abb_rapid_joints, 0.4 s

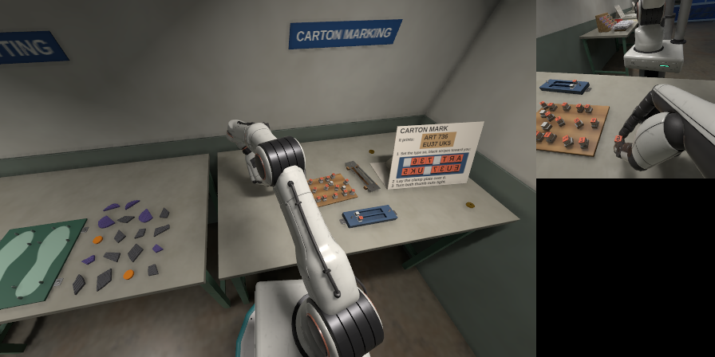R joints -21 53 64 -70 136 161, 601 66 77, 11 -61 -79, -99 -8 -7, 0, tips 21 50 176, 23 80 178, 9 64 89, -14 60 80, -31 59 72. Torso joints 463. Base. Camera 22 154 729, 67 -3 -74, -5 -100 0
MoveAbsJ [-21.1,53.3,63.8,-70.4,136.1,161.4], vmax, fine, tool0;
g_MoveTo 0.5;
Set_thumb [21.5,50.4,176.0];
Set_index [22.8,79.9,177.8];
Set_middle [9.4,64.5,89.1];
Set_ring [-14.1,60.2,79.6];
Set_little [-30.9,59.2,72.4];
Set_torso [463.2];
Set_base [0.0,0.0,0.0];

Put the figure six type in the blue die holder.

MoveAbsJ [-23.5,33.6,93.3,-63.8,102.1,163.5], vmax, fine, tool0;
g_MoveTo 0.2;
Set_thumb [22.3,59.2,173.5];
Set_index [23.8,72.1,175.3];
Set_middle [9.3,64.4,88.8];
Set_ring [-14.4,60.2,79.8];
Set_little [-30.3,58.8,72.8];
Set_base [0.0,-0.1,0.0];
